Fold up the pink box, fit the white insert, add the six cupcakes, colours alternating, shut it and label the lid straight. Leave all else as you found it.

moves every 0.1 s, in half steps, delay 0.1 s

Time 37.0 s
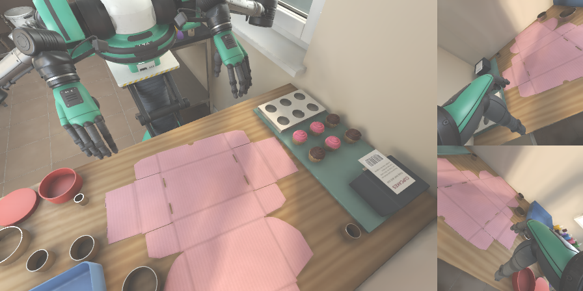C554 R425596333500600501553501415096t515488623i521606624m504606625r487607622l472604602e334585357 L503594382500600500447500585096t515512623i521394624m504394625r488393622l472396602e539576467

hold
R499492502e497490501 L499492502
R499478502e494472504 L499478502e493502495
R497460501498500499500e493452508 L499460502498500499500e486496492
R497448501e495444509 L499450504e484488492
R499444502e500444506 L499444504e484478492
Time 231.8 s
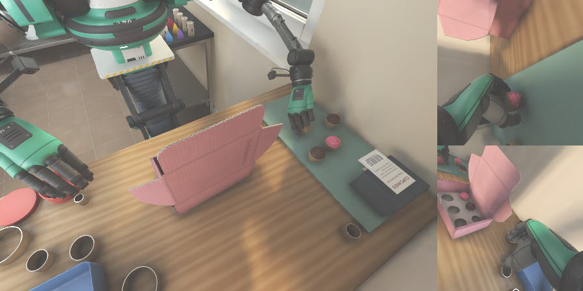C554 R427585299512599493587486452040t515519624i521574626m504574625r487575622l472577609e330571347 L568627367546585475548500588037t515489624i515417626m506456574r490460566l479461560e533567477

L502502501t500488500i500512500
L502502501500502500500t501496500i501504500m500500499r500500499l500500499
Lt501496499i501505499m500500497r500500497l500500497
Lt501494499i501507499
L500502500m500500497r500500497l500500498
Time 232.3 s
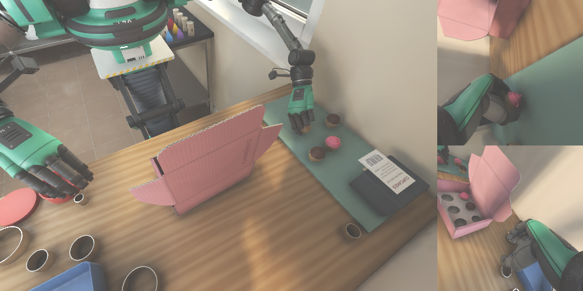C554 R427585299512599493587486452040t515519624i521574626m504574625r487575622l472577609e330571347 L568628367546585474550500587025t515481624i515425626m506456573r490460565l479460558e533567476

Lm500500497r500500497l500500498
Lm500500497l500500498
Lm500500497r500499498l500499498
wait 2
L502488501501498503500r499499499l500500499
L501476503501494507500
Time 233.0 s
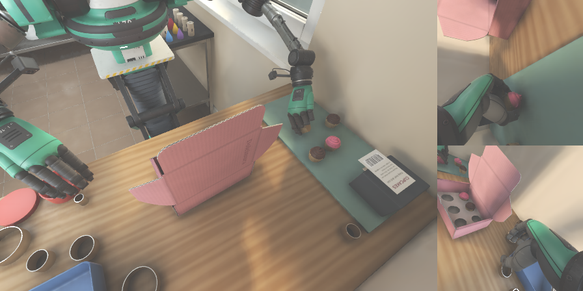C554 R427585299512599493587486452040t515519624i521574626m504574625r487575622l472577609e330571347 L568628367546585474550500587024t515480624i515427625m506456567r490459560l478459554e533567476

L498476503499486518500t500494499i500506499
L495486504500478528500
L495494504502474533500
L494498506504474534500
L496500507504472534500
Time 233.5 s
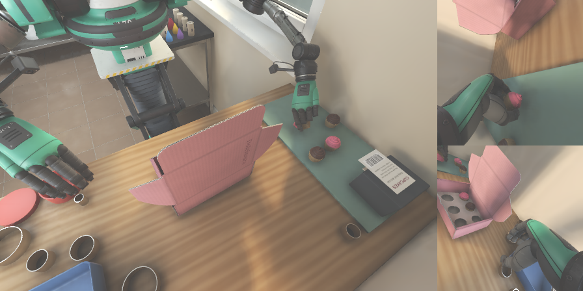C554 R427585299512599493587486452040t515519624i521574626m504574625r487575622l472577609e330571347 L567624368533592481536507593023t515479624i515427625m506456567r490458559l478460553e534566476

L498498508503472531500
L495498509503474531500
L495498509502474533500
L496498507504474534500
L498498508504474534500
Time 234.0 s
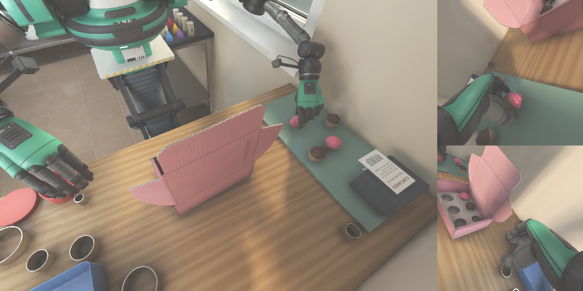C554 R427585299512599493587486452040t515519624i521574626m504574625r487575622l472577609e330571347 L565625370507599489510511599022t515479624i515428625m506456567r490458559l478460553e534566476

L498498508502472533500
L495500509503472531500
L497500510505474532500
L497500510502474533500
L495502509501476531500
